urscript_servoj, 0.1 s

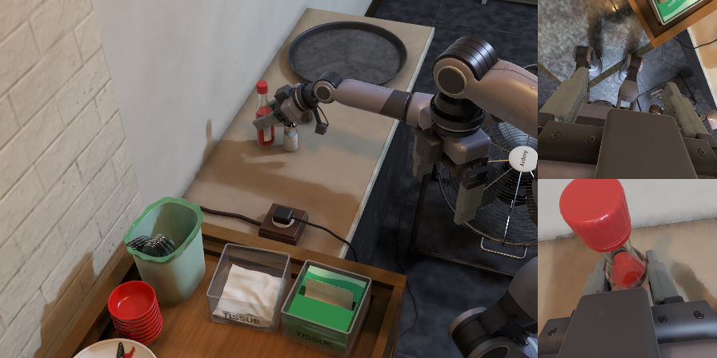R joints 4 44 39 56 41 -37 -14, 388 -802 89, 61 -53 -59, -66 -75 0, 46. L joints 135 -12 -104 52 -42 100 -117, 397 -76 486, 0 0 -100, 0 -100 0, 94. Torso joints 200. Camera 869 479 1194, -25 -67 -69, -92 40 -5
servoj([0.0753, 0.7666, 0.6741, 0.9831, 0.7115, -0.6508, -0.2362]) # right
rq_move(130) # right
servoj([2.3482, -0.2164, -1.8079, 0.8996, -0.7314, 1.7520, -2.0393]) # left
rq_move(0) # left
set_torso([0.200])

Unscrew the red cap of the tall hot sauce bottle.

servoj([0.0589, 0.7794, 0.6921, 1.0446, 0.6886, -0.7038, -0.1935]) # right
rq_move(156) # right
servoj([2.3488, -0.2146, -1.8076, 0.9024, -0.7314, 1.7509, -2.0385]) # left
